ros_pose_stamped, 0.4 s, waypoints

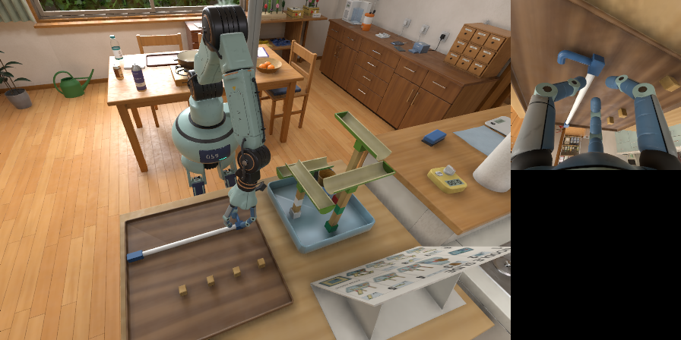R 475 -37 60, 11 -26 -96, 98 -12 14, 35, tips 0 -25 147, 22 13 147, -22 13 147. Base. Camera 938 -187 773, -65 29 -70, 37 93 5
pose: {position: {x: 0.4751, y: -0.0373, z: 0.0597}, orientation: {x: 0.747, y: 0.650, z: -0.044, w: 0.134}}
gripper: {position: 0.0345}
thumb: {thumb_x: 0.0000, thumb_y: -0.0251, thumb_z: 0.1471}
index: {index_x: 0.0220, index_y: 0.0126, index_z: 0.1469}
middle: {middle_x: -0.0220, middle_y: 0.0125, middle_z: 0.1466}
base: {forward: 0.0000, left: 0.0000, turn_left: 0.000}

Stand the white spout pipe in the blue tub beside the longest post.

pose: {position: {x: 0.4798, y: -0.0424, z: 0.0199}, orientation: {x: 0.747, y: 0.649, z: -0.047, w: 0.136}}
gripper: {position: 0.0342}
thumb: {thumb_x: 0.0000, thumb_y: -0.0251, thumb_z: 0.1470}
index: {index_x: 0.0217, index_y: 0.0123, index_z: 0.1469}
middle: {middle_x: -0.0221, middle_y: 0.0125, middle_z: 0.1466}
base: {forward: 0.0001, left: 0.0000, turn_left: 0.000}
